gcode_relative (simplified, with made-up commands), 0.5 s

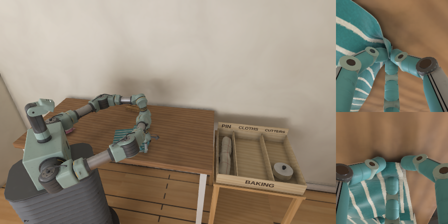R 550 31 866, -6 3 -100, -90 -43 4, 24, tips 0 -18 147, 19 11 146, -18 11 146. L 654 247 877, 13 -6 -99, 85 52 8, 0, tips 0 5 148, 9 -8 148, -6 -4 148. Base. Camera 272 -1027 1880, 33 76 -55, 91 -41 -2

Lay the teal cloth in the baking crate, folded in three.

T1 G91 G1 X0.0 Y0.0 Z0.0 A0.0 B0.0 C0.0 S7.0
T1 M100 (thumb) 0.0 7.6 0.2
T1 M100 (index) -5.3 -3.7 0.3
T1 M100 (middle) 6.0 -4.4 0.4
T2 G91 G1 X0.0 Y0.0 Z0.0 A0.0 B0.0 C0.0 S13.3
